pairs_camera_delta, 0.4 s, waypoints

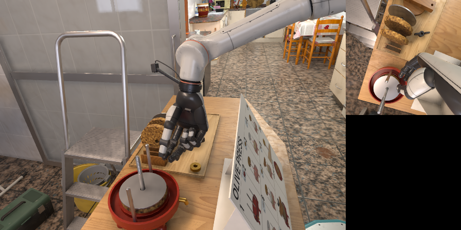R -19 111 666, -42 87 -27, 35 42 84, 22, tips 22 45 176, 33 89 178, 9 88 177, -14 57 92, -30 56 84. Base. Camera 555, -7 -88 -47

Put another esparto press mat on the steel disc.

position x=+26 y=-60 z=+2 rotation rx=+0.8 ry=-25.6 rz=-5.4 grip=+3 thumb thumb_x=+0 thumb_y=-2 thumb_z=+0 index index_x=+0 index_y=+0 index_z=+0 middle middle_x=+0 middle_y=+1 middle_z=+0 ring ring_x=+0 ring_y=+0 ring_z=+0 little little_x=+0 little_y=+0 little_z=+1 | base forward=+0 left=+0 turn_left=+0.0
